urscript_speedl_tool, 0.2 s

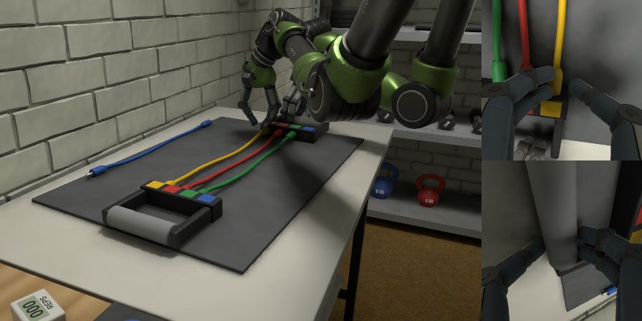R 145 317 1151, -34 91 -25, -45 -39 -80, 33, tips 0 -26 145, 12 24 146, -12 24 145. L 51 295 1045, 5 100 -8, -87 8 48, 15, tips 0 16 143, 12 -15 147, -12 -16 147. Base. Camera 349, 0 36 93, 100 -1 0

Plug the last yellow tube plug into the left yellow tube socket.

speedl(in_tool([0.087, -0.001, -0.018, 0.00, 0.00, 0.00]), a=5) # right
rq_move(154) # right
set_thumb([0.000, -0.042, 0.000]) # right
set_index([0.000, 0.038, 0.000]) # right
set_middle([0.000, 0.037, 0.005]) # right
speedl(in_tool([-0.012, 0.194, -0.091, -0.21, -0.06, 0.04]), a=5) # left
rq_move(175) # left
set_thumb([0.000, 0.059, 0.009]) # left
set_index([0.000, -0.065, -0.001]) # left
set_middle([0.000, -0.058, -0.001]) # left
set_base([0.000, 0.000, 0.00])
